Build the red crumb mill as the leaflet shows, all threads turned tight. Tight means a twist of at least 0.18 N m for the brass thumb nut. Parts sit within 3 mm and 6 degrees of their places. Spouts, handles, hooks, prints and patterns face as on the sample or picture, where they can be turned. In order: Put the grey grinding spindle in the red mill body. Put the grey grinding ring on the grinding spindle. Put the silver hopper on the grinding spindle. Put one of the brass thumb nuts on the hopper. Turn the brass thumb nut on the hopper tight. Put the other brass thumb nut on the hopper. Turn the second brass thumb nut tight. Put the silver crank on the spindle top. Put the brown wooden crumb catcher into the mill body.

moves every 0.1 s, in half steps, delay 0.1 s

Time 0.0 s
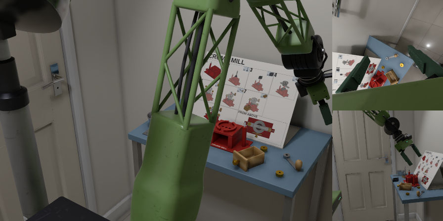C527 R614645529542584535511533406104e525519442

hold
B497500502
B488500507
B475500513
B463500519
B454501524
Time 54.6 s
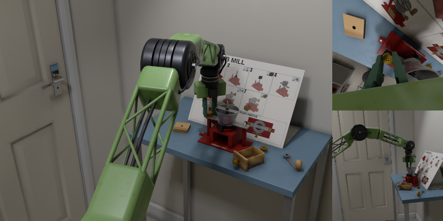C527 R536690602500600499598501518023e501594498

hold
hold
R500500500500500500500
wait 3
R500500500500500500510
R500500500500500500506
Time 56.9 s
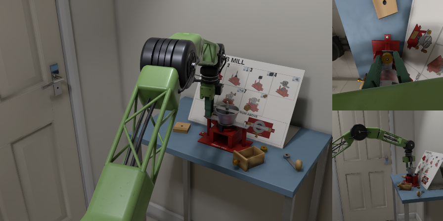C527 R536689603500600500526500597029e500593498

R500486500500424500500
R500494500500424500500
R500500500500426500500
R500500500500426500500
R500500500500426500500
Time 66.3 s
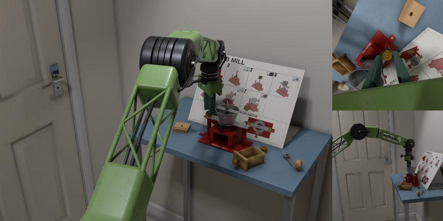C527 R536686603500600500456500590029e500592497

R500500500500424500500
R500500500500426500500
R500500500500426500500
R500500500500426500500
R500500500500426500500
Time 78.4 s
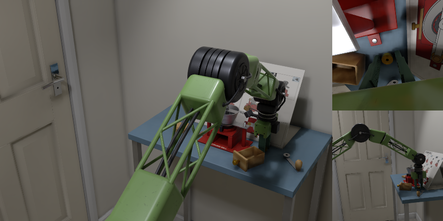C527 R584713574500600500554500584038e531597486

hold
hold
hold
hold
hold
R500486500
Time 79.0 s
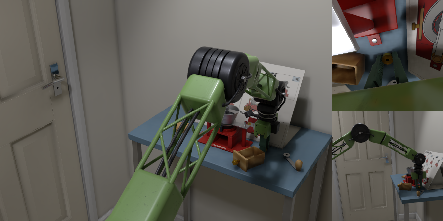C527 R584713574500600500554500584023e531597486

R500468500
R498446501500498500500
R494430502500496500500
R487414506500488500500
R478406510500482500500
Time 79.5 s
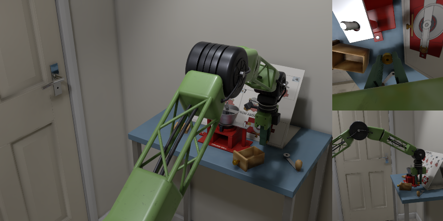C527 R584703574500600500553500585023e529592484

R461416515500480500500
R448428521500480500500
R441454525500484500500
R443482527500488500500
R461506517
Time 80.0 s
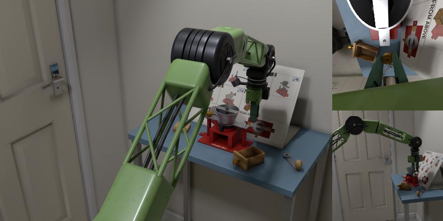C527 R572682579500600500537500593023e520583482

R481518507
R496516501
hold
hold
hold
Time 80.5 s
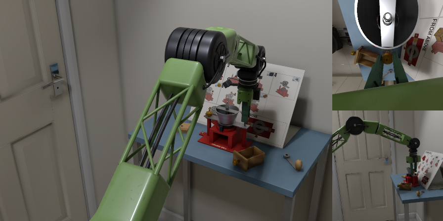C527 R567684581500600500535500594023e517584484

hold
R500504500
R499508502501498502500
R499510502
R500510500
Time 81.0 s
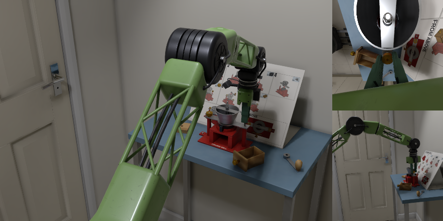C527 R567685581499600500534500594023e517584484

R500510500
R502510499
R500512500
R500500500
R500500500500500500490
hold
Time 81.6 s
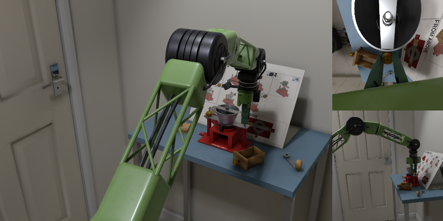C527 R567686581499600501534500594023e518585484

hold
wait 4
R501502498
hold
hold
R499502498
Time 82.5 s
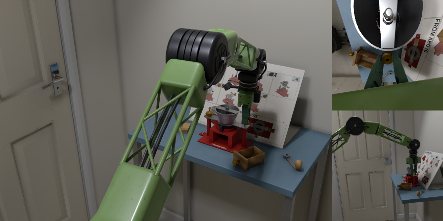C527 R567687581499600501534500594023e518584484

R499504498
R500506500
R501508502
R501508502
R498508501
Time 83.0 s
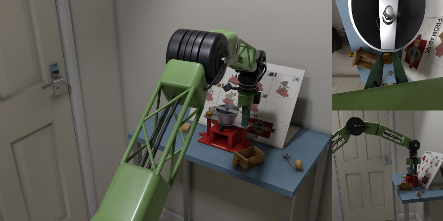C527 R567688581499600501534500594023e518585484

R500508500
R500508500
hold
R500500500
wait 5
R500500500500522500500
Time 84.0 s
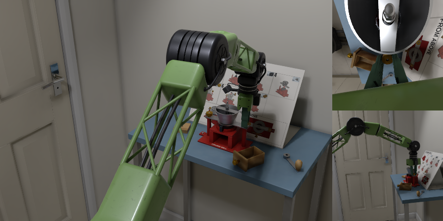C527 R567690581499600501534500594023e518585484

R500500500500544500500
R500500500500556500500
R500500500500566500500
R500500500500570500500
R500500500498570501500
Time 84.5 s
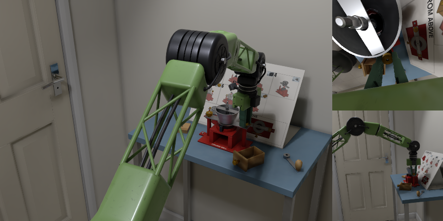C527 R567690581500600501574500568023e518585484

R500500500498570501500
R500500500500568500500
R500500500501560502500
R500500500501550502500
R500500500500530500500
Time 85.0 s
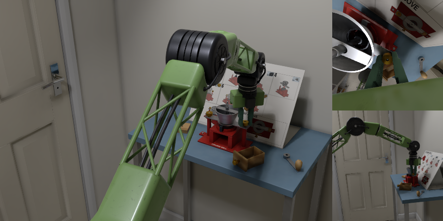C527 R567690581500600501599500513023e518585484

hold
hold
R500500500500500500510
R500500500500500500506
hold
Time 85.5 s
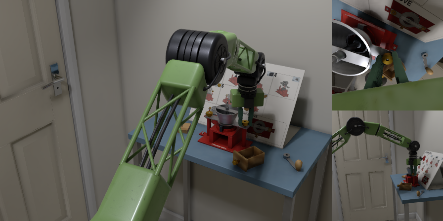C527 R567690581500600501600500504028e518585484

hold
R500500500500496500500
R501500502500478500500
R501500502500456500500
R501500502499440498500
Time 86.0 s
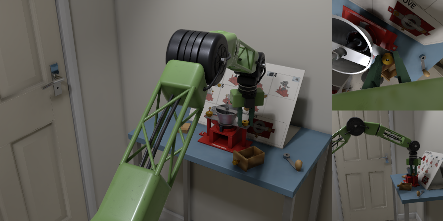C527 R567690581500600501599500516029e518585485

R500500500499430498500
R498500501500426500500
R500500500500424500500
R500500500500424500500
R500500500498426501500
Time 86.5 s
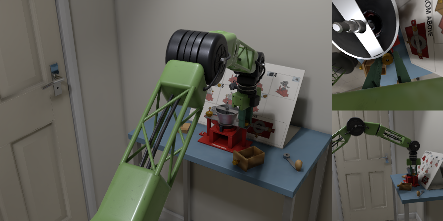C527 R567690581500600501567499575029e517585485

R500496500500426500500
R500490500500424500500
R500482500500424500500
R501482502500426500500
R500488500500426500500
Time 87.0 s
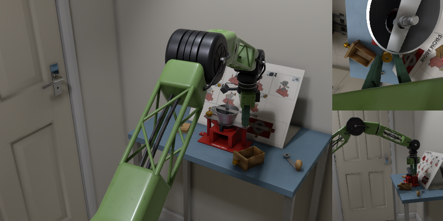C527 R567687581500600500501500600029e517585484

R499494498500426500500
R500500500500426500500
R500500500500424500500
R500500500500424500500
R500500500500426500500
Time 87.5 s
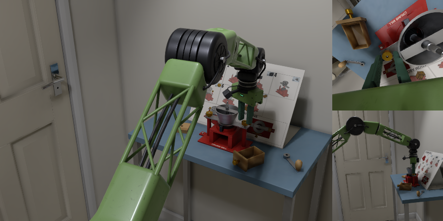C527 R567686581500600500435500576029e517584484

R500500500500426500500
R500500500500424500500
R500498500500424500500
R500500500500426500500
R500500500500426500500
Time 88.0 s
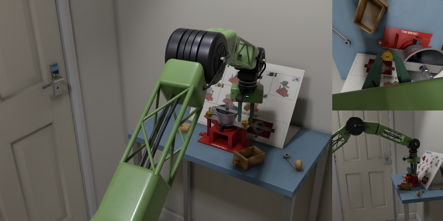C527 R567686581500600500401500514029e517584484

R500500500500426500500
R500504500499426498500
R500510500499424498500
R500516500500424500500
R502520499500426500500
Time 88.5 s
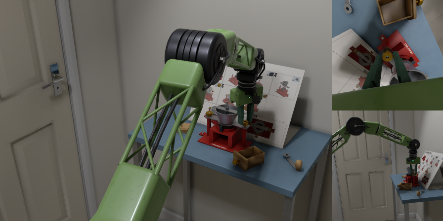C527 R567687581500600500416500446029e517585484

R500514500500426500500
R500506500500424500500
R500500500500424500500
R500500500500428500500
R500500500500436500500
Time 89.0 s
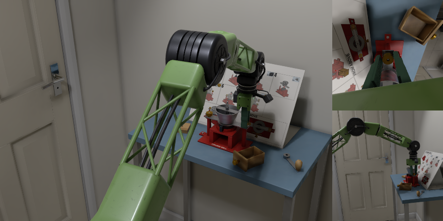C527 R567690581500600500473500404029e517586485

R500500500500446500500
R500500500500470500500
R500500500500490500486
hold
hold
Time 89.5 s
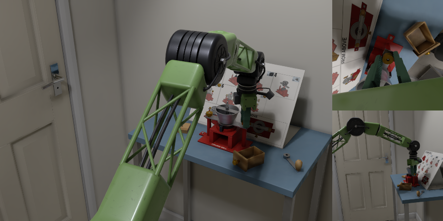C527 R567689581500600500505500400026e517586485

hold
hold
hold
R501500502500524500500
R501500502500548500500
R501500502500562500500
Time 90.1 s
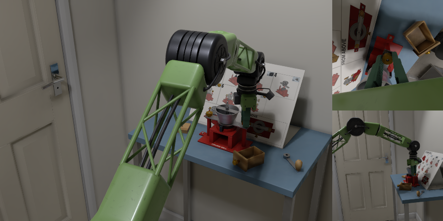C527 R567690581500600500498500400023e518586485

R501500502500572500500
R501500502500576500500
R501500502500576500500
R501500502500576500500
R501500502500576500500
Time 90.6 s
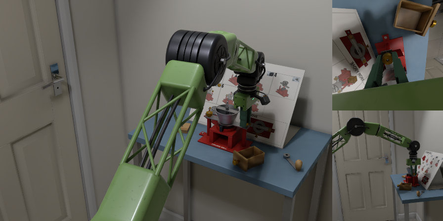C527 R567690581500600500438500422023e518586485

R501500502500578500500
R501500502500578500500
R501500502500576500500
R501500502500576500500
R501500502500578500500
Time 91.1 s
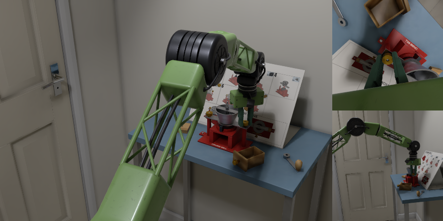C527 R567690581500600500402500482023e518586485

R501500502500578500500
R501500502500576500500
R501500502500576500500
R501500502500576500500
R501500502500578500500
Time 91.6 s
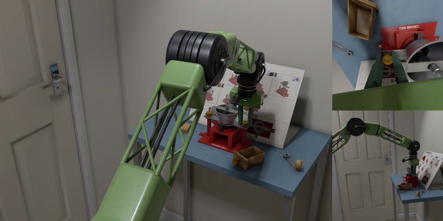C527 R567690581500600500414500551023e518586485

R501500502499578498500
R501500502499576498500
R501500502500576500500
R501500502500576500500
R501500502500578500500
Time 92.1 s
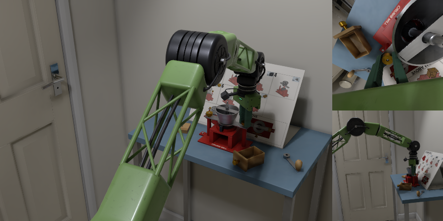C527 R567690581500600500469500595023e518586485

R501500502500578500500
R501500502500576500500
R501500502500576500500
R501500502500576500500
R501500502500576500500
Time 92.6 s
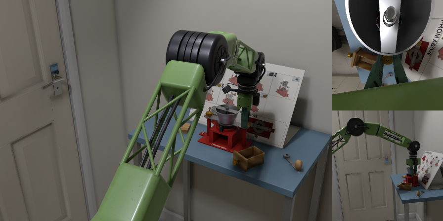C527 R567690581500600500539500592023e518586485

R501500502500578500500
R501500502500578500500
R501500502500576500500
R501500502500574500500
R501500502500568500500
